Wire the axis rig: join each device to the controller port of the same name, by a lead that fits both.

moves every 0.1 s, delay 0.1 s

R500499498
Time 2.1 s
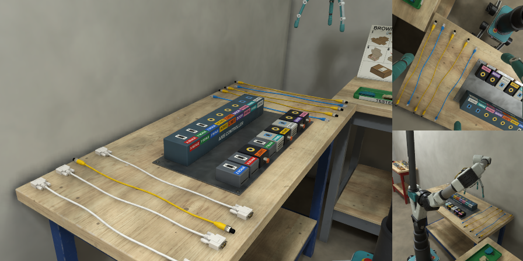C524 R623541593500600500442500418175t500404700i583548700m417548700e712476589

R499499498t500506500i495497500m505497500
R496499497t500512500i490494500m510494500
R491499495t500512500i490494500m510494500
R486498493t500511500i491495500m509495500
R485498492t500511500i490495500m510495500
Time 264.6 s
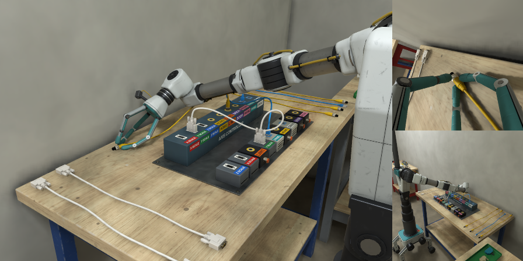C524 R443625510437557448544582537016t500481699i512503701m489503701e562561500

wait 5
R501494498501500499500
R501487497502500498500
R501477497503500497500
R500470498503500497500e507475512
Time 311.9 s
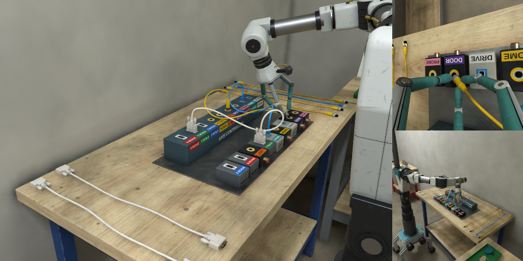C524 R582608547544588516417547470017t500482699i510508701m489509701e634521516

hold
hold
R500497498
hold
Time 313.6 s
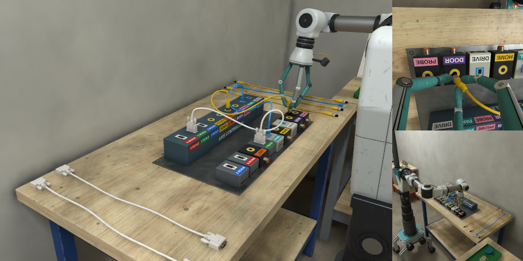C524 R589604550483598490410480461017t500482699i510508701m489509701e670530498

R508506503490500524500
R505504502493500518500
R503502500496500511500
R501500499
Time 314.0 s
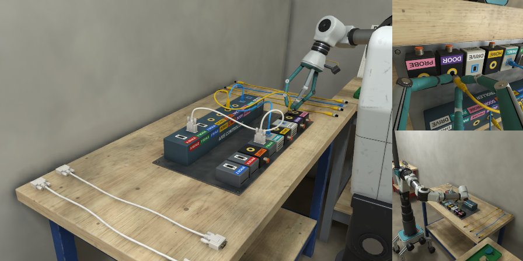C524 R591606550457588478420452464017t500482699i510508701m489509701e675534494

hold
hold
hold
R500499498500500501500
R501500498499500502500
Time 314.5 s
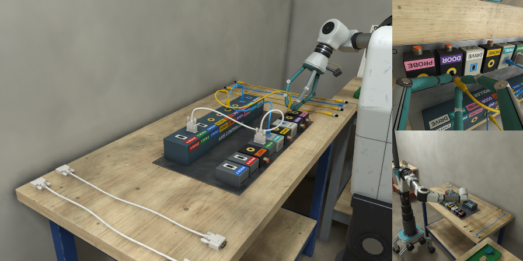C524 R591606551453585477422448465017t500482699i510508701m489509701e675535493

hold
R502501498499500503500
R502502498
R501503498
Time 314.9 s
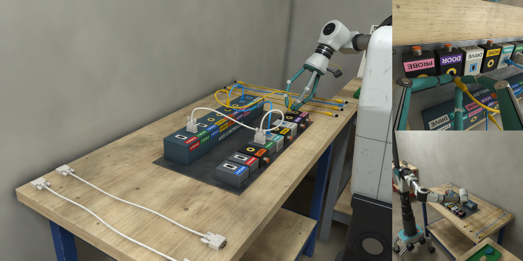C524 R591606550451584476423446465017t500482699i510508701m489509701e676535493

hold
hold
hold
hold
R501499497
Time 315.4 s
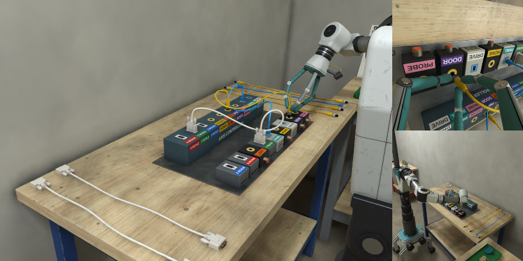C524 R591607550451583476424445466017t500482699i510508701m489509701e676535493

hold
R501500497
R501501497
R500502497
R500502498
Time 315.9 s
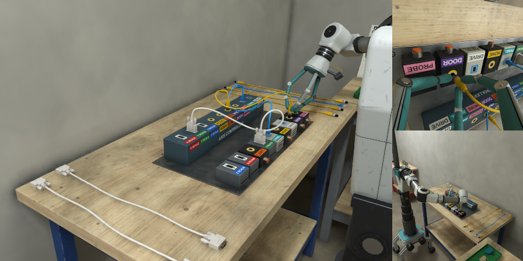C524 R591608550451584476424445466017t500482699i510508701m489509701e676535493

R500501498
hold
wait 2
R501501498
R501503499
